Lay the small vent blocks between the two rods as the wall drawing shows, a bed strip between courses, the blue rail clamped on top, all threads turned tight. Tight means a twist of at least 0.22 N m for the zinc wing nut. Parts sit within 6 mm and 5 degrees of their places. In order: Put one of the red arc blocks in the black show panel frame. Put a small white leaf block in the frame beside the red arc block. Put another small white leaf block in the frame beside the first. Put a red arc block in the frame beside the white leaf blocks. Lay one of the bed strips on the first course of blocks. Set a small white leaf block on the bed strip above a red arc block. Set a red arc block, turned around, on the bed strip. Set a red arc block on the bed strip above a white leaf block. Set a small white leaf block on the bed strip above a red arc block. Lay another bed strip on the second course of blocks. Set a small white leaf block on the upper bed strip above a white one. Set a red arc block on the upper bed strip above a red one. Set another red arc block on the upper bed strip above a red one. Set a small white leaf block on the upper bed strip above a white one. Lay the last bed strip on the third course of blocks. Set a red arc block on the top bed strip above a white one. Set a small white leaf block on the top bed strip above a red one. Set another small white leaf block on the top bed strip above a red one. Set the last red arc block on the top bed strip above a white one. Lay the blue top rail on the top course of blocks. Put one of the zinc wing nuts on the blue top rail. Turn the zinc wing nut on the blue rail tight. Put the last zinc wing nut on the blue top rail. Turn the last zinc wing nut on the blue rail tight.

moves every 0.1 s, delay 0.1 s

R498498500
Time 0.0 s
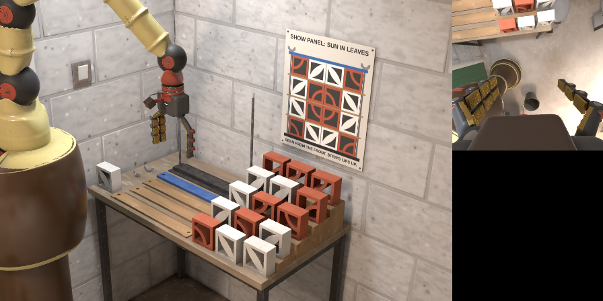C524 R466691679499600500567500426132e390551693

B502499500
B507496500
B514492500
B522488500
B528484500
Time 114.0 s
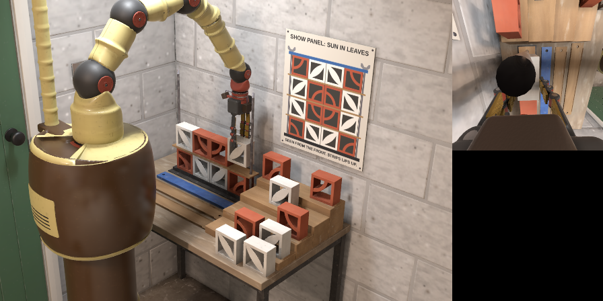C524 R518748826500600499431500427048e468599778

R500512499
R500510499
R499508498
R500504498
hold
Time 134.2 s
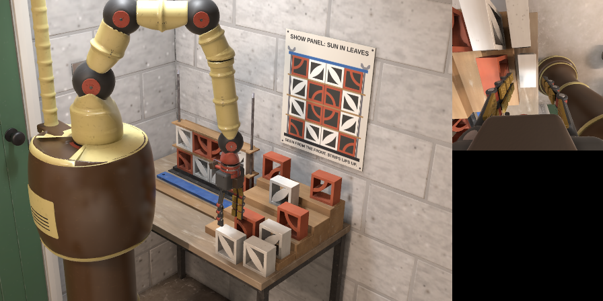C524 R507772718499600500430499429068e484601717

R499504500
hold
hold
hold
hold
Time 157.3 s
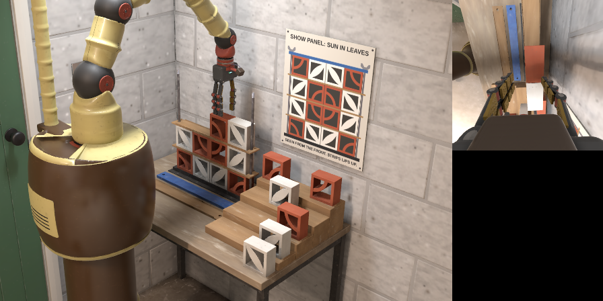C524 R505715827500600500570500572069e452575768

R507495446500501500500
R510497448499501500500
R514499449499501500500
R523500454499501500500
R532500460499502500500
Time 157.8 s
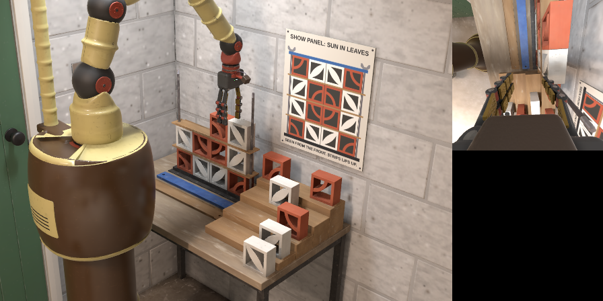C524 R511714801500600501571500570069e454569755

R540502471
R546505483
R549510494
R548516504
R544522511500499499500
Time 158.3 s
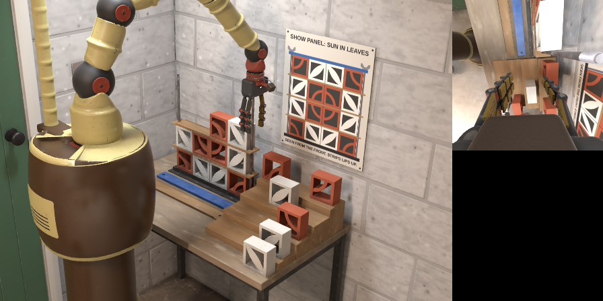C524 R535719793499600500572501569069e469578753

R540527516500498499500
R534530517500498499500
R530532517500498498500
R523531514501498498500
R516528511501498498500
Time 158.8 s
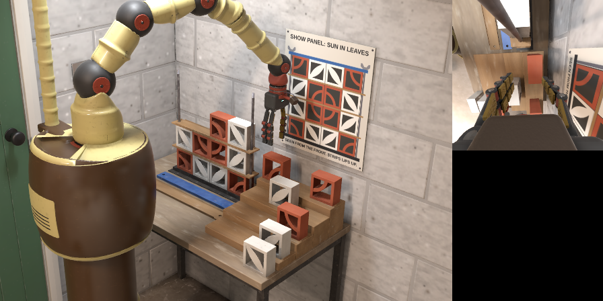C524 R553735801498600500570501572069e483598760

R509523507
R504517504
R500510502
R498504500
hold
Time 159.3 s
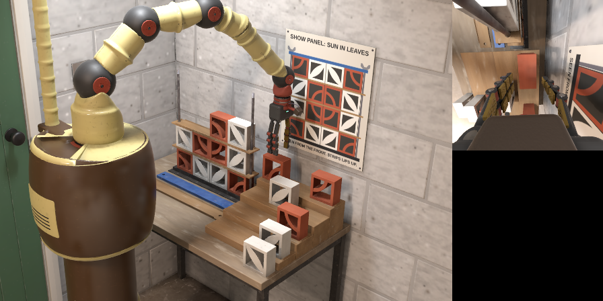C524 R556744803500600500569500572069e486606762

hold
hold
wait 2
R498498500
R498498501
hold
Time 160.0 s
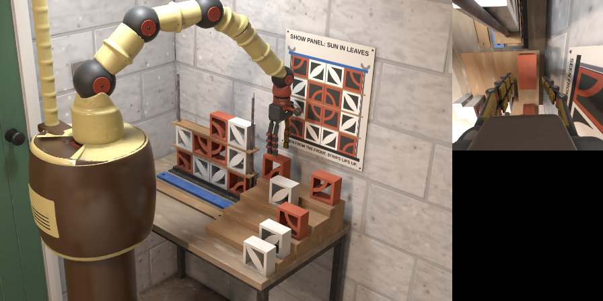C524 R556744804500600500569500572069e486606763

hold
hold
R499506499
R499513499
R499521498
R500522499500500500500
